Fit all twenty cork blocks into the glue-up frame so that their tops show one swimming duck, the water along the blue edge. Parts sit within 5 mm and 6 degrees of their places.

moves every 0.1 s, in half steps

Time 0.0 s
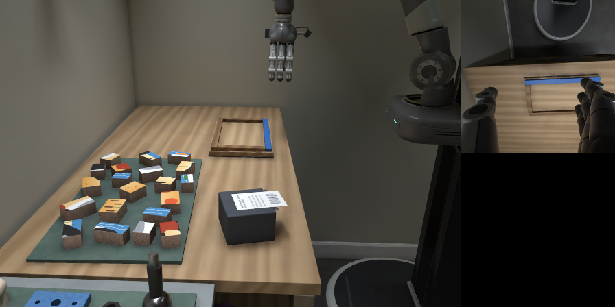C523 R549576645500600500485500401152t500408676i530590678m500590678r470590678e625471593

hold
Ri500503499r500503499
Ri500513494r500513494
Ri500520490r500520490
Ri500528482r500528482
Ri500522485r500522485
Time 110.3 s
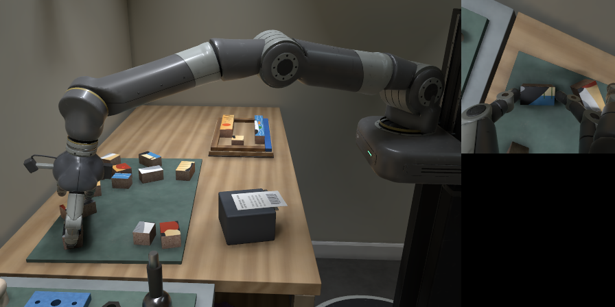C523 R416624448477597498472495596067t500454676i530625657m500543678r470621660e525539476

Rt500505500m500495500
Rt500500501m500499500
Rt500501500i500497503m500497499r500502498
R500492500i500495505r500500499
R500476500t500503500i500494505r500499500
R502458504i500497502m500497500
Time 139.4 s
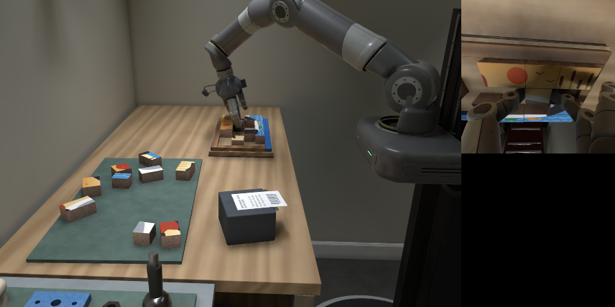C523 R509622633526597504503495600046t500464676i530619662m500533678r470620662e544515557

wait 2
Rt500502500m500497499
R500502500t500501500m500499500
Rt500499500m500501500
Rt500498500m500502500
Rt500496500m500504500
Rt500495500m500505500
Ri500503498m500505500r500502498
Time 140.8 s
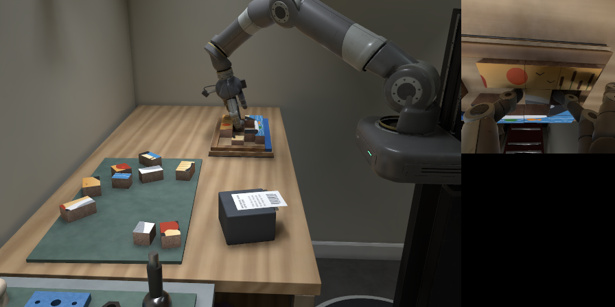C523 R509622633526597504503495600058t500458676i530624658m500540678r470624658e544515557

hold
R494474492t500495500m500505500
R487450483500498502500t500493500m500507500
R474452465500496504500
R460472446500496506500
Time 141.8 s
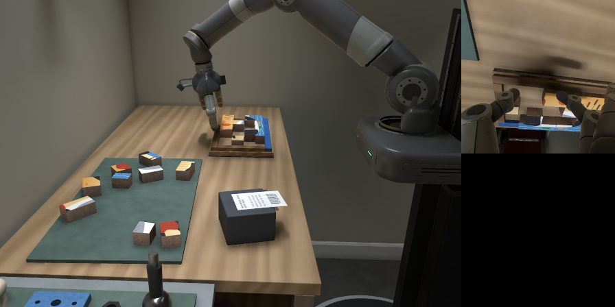C523 R485612603515599505494496600071t500452676i530624657m500546678r470624657e542504541

R426496403499492512500
R424496402499492512500
R424496403498492510500
R424500405498492510500
R424500404498492510500
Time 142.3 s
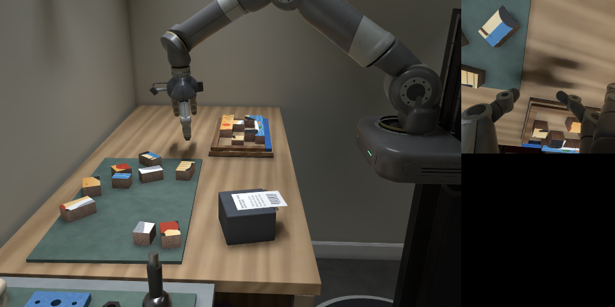C523 R464612576505600505487496599071t500452676i530624657m500546678r470624657e539502529

R426500405497492512500
R424502405497492512500
R424502402497492512500
R424504403500492510500
R426504405498492510500
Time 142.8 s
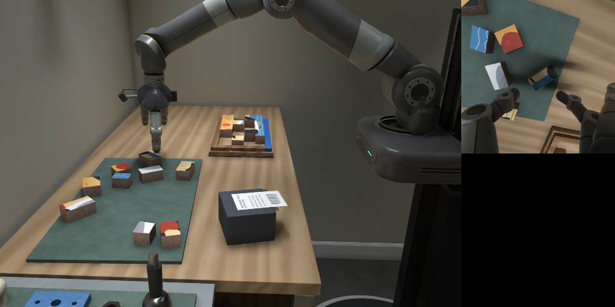C523 R445612552496600504481496598071t500452676i530624657m500546678r470624657e534507519

R424506405497492512500
R424506404497492512500
R424506402497492512500
R424508405497492512500
R426510409495492512500
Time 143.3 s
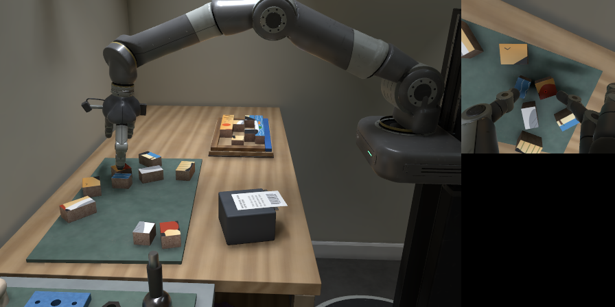C523 R422614523486599500473496596071t500452676i530624657m500546678r470624657e527518509

R434510417496492510500
R443508431498494510500
R458506448498496508500
R470502465498496506500
R481502479
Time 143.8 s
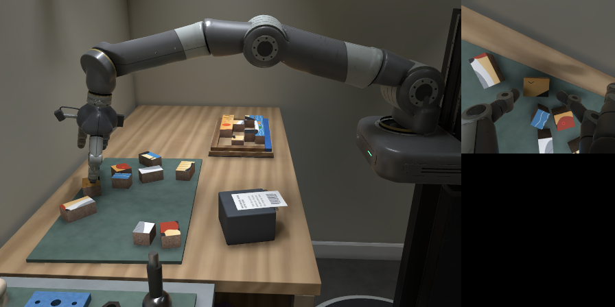C523 R410616508480598497469496595071t500452676i530624657m500546678r470624657e521533505

R490502490
R496500496500500502500
hold
hold
hold
hold
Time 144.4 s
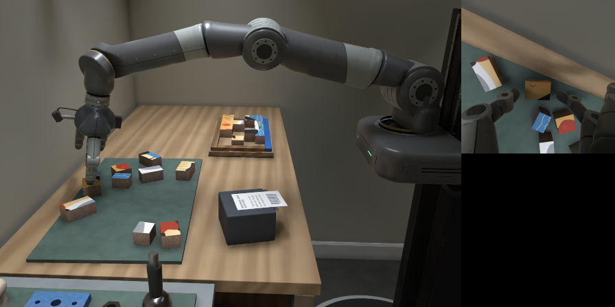C523 R409616506479598497469496595071t500452676i530624657m500546678r470624657e521535504

R498498502
hold
R500500502
hold
hold
R502514500
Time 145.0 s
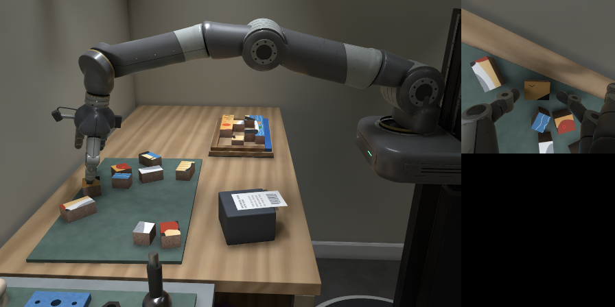C523 R408616507479598497469496595071t500452676i530624657m500546678r470624657e521535505

R502528500
R500536498
R500532500
R500524500
R500514500
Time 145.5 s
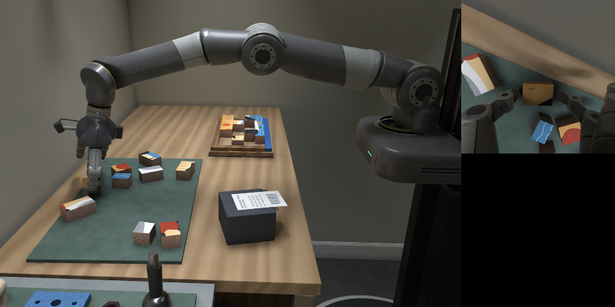C523 R408624506479598497469496595071t500452676i530624657m500546678r470624657e520538504

hold
hold
hold
Rt500504500m500496500
Rt500505500m500495500
Rm500495500
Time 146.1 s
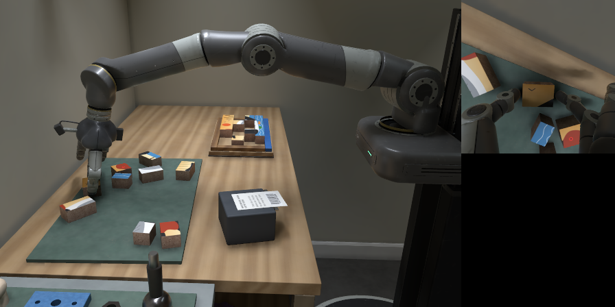C523 R408624506479598497469496595067t500454676i530624657m500544678r470624657e520538504

Rt500505500m500495500
Rt500505500m500495500
Rt500505500m500495500
Rt500501500m500499500
Rt500501499i500498502m500497499r500498502
R500498500i500496503r500495504
R500484500t500502499m500496499r500494505
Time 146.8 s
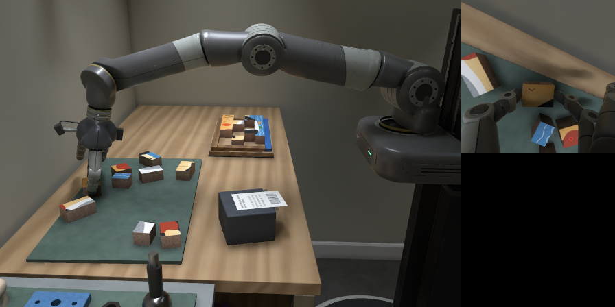C523 R408624506479598497469496595059t500458676i530624658m500540678r470624658e520538504

R502466502t500503500i500497503r500494505
R508450506500502500500i500496504
R515444515
R531454529500504500500t500502500i500498501r500498502
R550472546500506500500
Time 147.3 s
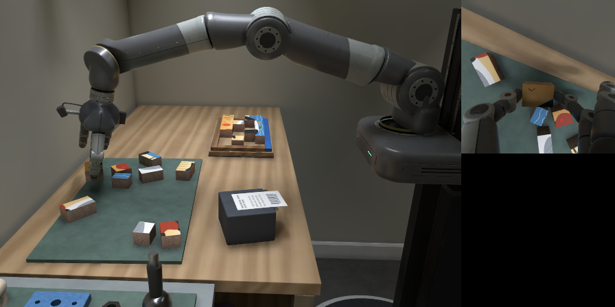C523 R412613510479598498470496595058t500458676i530616664m500539678r470617663e524526505

R567484563500508500500e543406524
R579490574500510500500i500505496r500501499
R586494582500510498500
R590494584500510498500
R590496586500510498500r500499500
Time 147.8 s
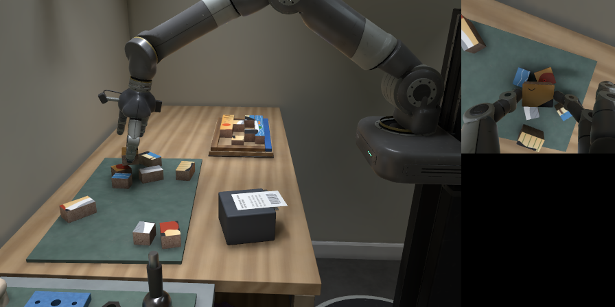C523 R433610530478598499479496598058t500458676i530616664m500539678r470617663e537502512

R590496586500512498500
R590498586500512498500
R590500586500510498500
R590500586500510498500
R590500586500512498500
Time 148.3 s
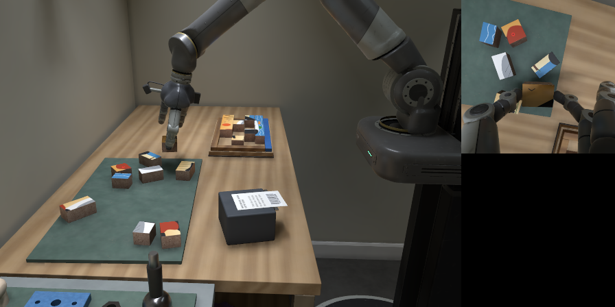C523 R458610554478597502489496599058t500458676i530617664m500539678r470616664e550489521

R592502586500512498500
R590504586500510498500
R590504584500510498500
R588504582500512498500
R581504576500510498500
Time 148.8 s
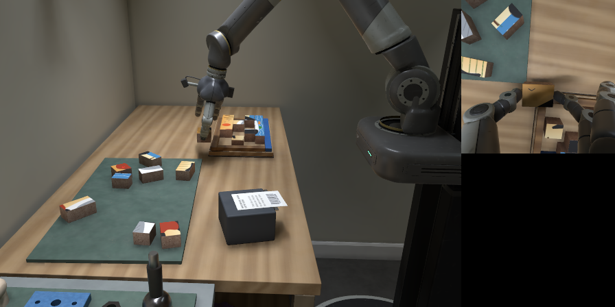C523 R483611577479598504500496600058t500458676i530617664m500539678r470616664e562482530

R569504567500508500500
R554504552500506500500
R538504536500506498500
R523502521
R513502513
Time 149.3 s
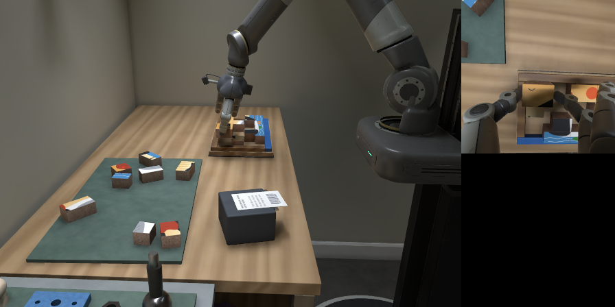C523 R497612590479598505505496600058t500458676i530617664m500539678r470616664e566481535

hold
hold
hold
R500498500
hold
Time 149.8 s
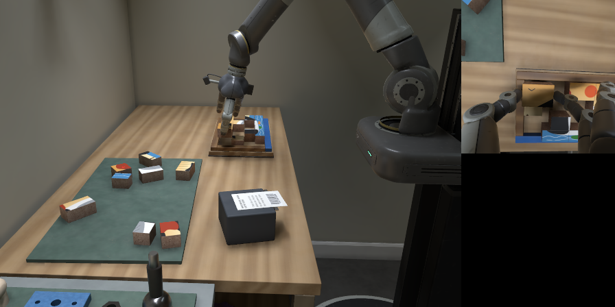C523 R497612591480598505505496600058t500458676i530617664m500539678r470616664e567481535

R500502500
R500508500
R500512500
R502512500
R504508500
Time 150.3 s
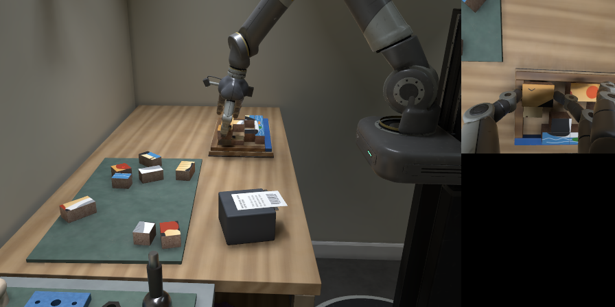C523 R497614591480598505505496600058t500458676i530617664m500539678r470616664e566481536

R504504500
R502502500
R500504500
R500510500
R500514500
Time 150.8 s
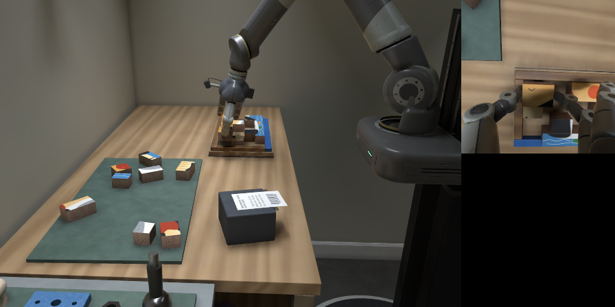C523 R498615591480598505505496600058t500458676i530617664m500539678r470616664e565482537

R500518498
R500520498
R498520498
R496516498
R496512498
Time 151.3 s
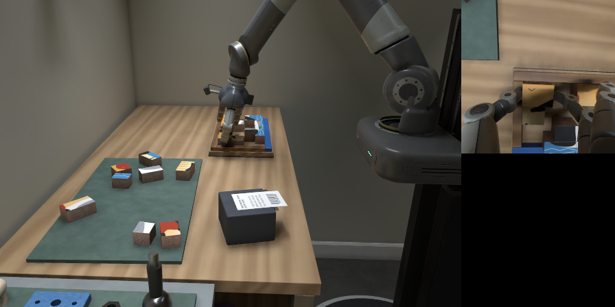C523 R498621591480598505505496600058t500458676i530617664m500539678r470616664e563484538

R498506498
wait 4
R500502500
hold
R502502498
hold
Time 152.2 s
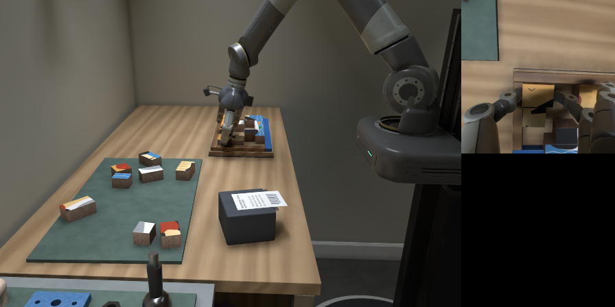C523 R497621590480598505505496600058t500458676i530617664m500539678r470616664e563484539

hold
R500504500i500502498m500497500
Rt500501500i500501499m500499500
Rt500499500i500501500m500501500
Rt500498500m500502500
R500504500t500496500m500503500
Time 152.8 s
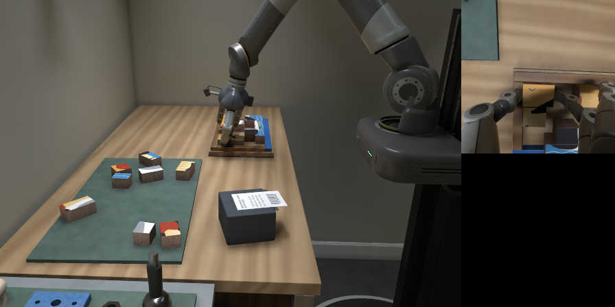C523 R498621590479598504505497600060t500458675i530616664m500541678r470616664e563484539

Rt500495500i500501500m500504500
Rt500493500i500503498m500504500r500504497
Rt500492501i500505496r500506495
Rt500492501i500505495r500507495
Rt500493501i500505496r500506496
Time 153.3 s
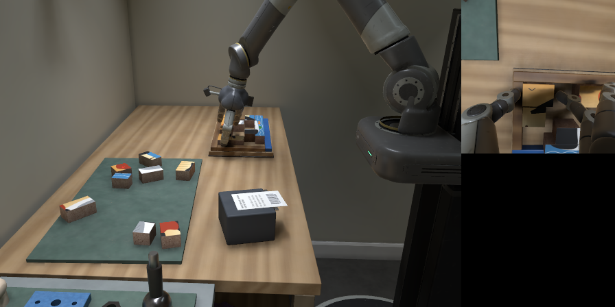C523 R498621590479598505505496600069t500453676i530620661m500545678r470622659e563484539

Ri500504496
Rt500494500r500501499
Ri500505496
Rt500499500r500502498
Rt500503500r500503497
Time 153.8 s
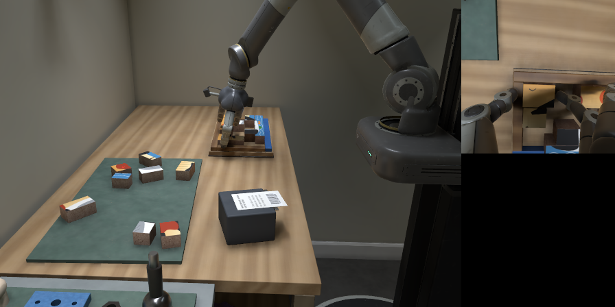C523 R497622590480598505505496600074t500448676i530624658m500545678r470622659e562485539

Rt500504500i500501499
R500498500
hold
hold
R500496500m500499500r500503497
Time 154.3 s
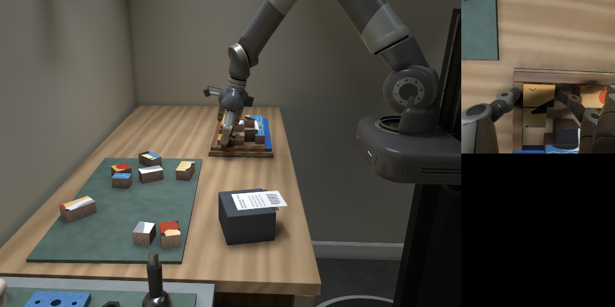C523 R498622590480598505505496600071t500451676i530625657m500545678r470622659e563484539

R494474496500502500500t500505500m500495500
R485454487500506500500
R465458472500512498500t500505500m500495500r500503497
R444474457500518496500t500505500m500496500
R421486438500526496500t500502500i500498502r500502498
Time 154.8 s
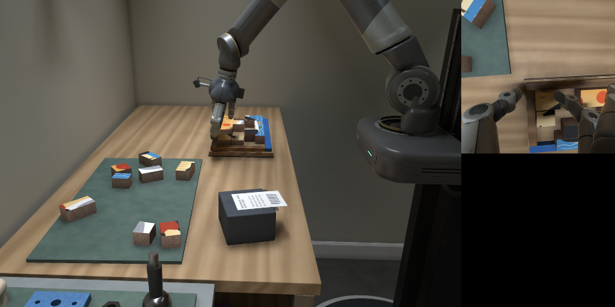C523 R488613583482598507517496598059t500457676i530625657m500540678r470621660e561483531

R407490426500532496500t500503500i500500499r500504497
R402494419500534496500i500498501m500496500r500503498
R399496421498534496500t500501500i500500499m500499500r500504496
R399498423498534496500t500501500i500505496
R401502421498534496500i500505496m500501500
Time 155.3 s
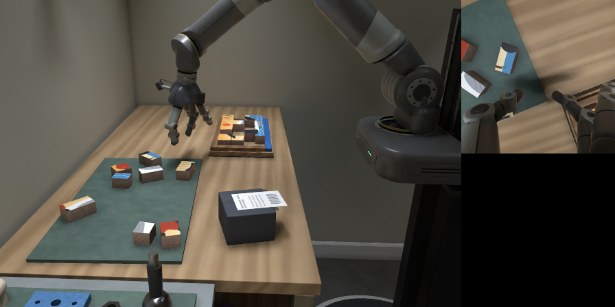C523 R461611562489599511548496588056t500459676i530621660m500538678r470622660e545493514

R401506422498532496500i500505496m500501500r500504496
R401506424498532496500i500503497r500503497
R405508426498532498500
R409512430498530498500
R417512436498528500500i500503497
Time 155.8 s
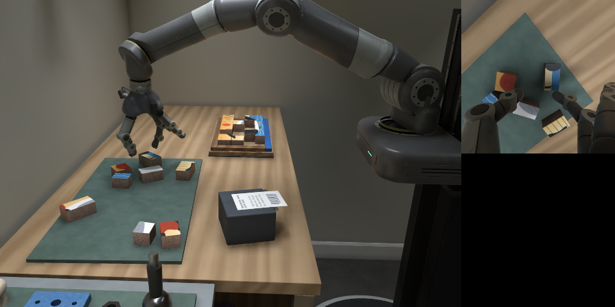C523 R435614541497599511572495569056t500459676i530622659m500538678r470620661e529515503

R426512447498524500500r500503497
R442508457498518500500
R455508468498514502500
R471504481498510502500r500503497
R484502489
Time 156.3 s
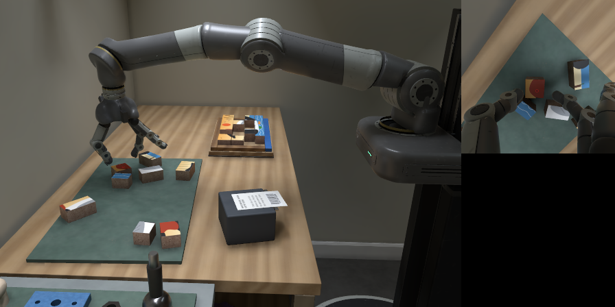C523 R423616531499599511582495557056t500459676i530622659m500538678r470618662e520536506

Rr500503497
R498500500r500503497
Rr500503497
hold
Rr500505496
Rr500506495
